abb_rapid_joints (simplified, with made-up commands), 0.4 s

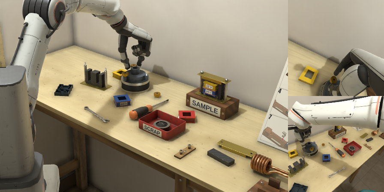R joints 26 33 75 -42 51 35, 714 -375 87, -1 0 -100, 52 -85 0, 19, tips 21 38 177, 22 94 178, 9 62 100, -14 58 90, -31 56 81. Torso joints 371. Base. Camera -1066 -262 799, 90 -8 -43, -8 -100 1
MoveAbsJ [25.7,32.9,74.7,-41.8,51.2,35.1], v10, fine, tool0;
g_MoveTo 18.7;
Set_thumb [20.9,38.1,176.6];
Set_index [21.5,94.1,178.0];
Set_middle [8.9,62.1,100.1];
Set_ring [-14.5,57.8,90.0];
Set_little [-30.7,56.3,81.3];
Set_torso [370.7];
Set_base [0.0,0.0,0.0];

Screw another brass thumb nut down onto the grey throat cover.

MoveAbsJ [30.4,30.8,78.3,-17.1,39.2,2.0], v300, fine, tool0;
g_MoveTo 18.2;
Set_thumb [20.7,37.9,176.4];
Set_index [20.9,93.3,177.6];
Set_middle [8.9,62.2,104.0];
Set_ring [-14.4,56.7,93.7];
Set_little [-30.0,56.2,84.4];
Set_base [0.1,0.0,0.0];
